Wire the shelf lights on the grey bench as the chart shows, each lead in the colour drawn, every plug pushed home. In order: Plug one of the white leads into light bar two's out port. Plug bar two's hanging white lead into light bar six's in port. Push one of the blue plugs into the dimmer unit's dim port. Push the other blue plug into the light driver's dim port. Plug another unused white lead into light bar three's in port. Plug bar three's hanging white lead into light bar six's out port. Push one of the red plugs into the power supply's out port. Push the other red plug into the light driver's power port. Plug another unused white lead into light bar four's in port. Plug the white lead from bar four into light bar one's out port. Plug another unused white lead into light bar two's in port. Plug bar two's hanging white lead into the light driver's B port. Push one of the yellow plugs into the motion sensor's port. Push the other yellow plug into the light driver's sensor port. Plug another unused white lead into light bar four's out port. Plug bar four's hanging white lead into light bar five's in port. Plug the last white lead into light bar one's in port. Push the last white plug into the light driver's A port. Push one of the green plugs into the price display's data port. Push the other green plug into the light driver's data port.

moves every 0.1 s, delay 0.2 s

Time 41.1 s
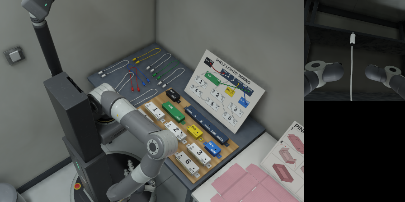C550 R489871423546566560420500560030t500473657i530625657m500526660r470625657e507741397

R512520516502500500500t500502500i500500499m500498500r500499500
R515525519502500500500t500502500i500499501m500496499r500499501
R517527521502500500500t500504498i500496503m500493497r500496503
R517527521502500500500t500500501i500504497m500500501r500501499
R515523519t500499501i500503497m500502501
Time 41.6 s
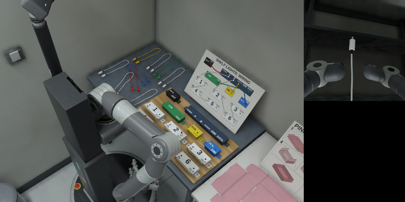C550 R496882432545563563420497560023t500475657i530622660m500521659r470623658e512752401

R512516517501500500500
R511512515r500502499
R511509514
R510508514e507502508
R509506513
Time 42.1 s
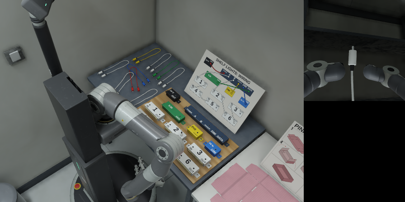C550 R504892441545562564420496560025t500475658i530624657m500523660r470626656e516761406

R505503507
hold
hold
R501501502t500501500m500499500
R502502503t500505500m500496500
R501501502m500495500
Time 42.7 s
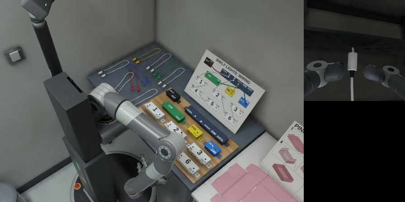C550 R506893445545562564420496560025t500475658i530624657m500523660r470625657e518762408

Rt500505500m500495500
Rm500495500
Rt500503500m500495500
Rt500503500m500495500
Rt500504499m500495500
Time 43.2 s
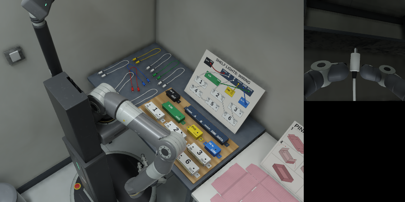C550 R507894446545562564420496560013t500480658i530624657m500517660r470625657e518762408

Rt500502498i500499501m500496498r500499501
Rt500507495i500494505m500487492r500496503
Rt500513491i500493506m500479485r500492507
Rt500514491i500492506m500478485r500493506
Rt500515492i500492506m500477486r500492506
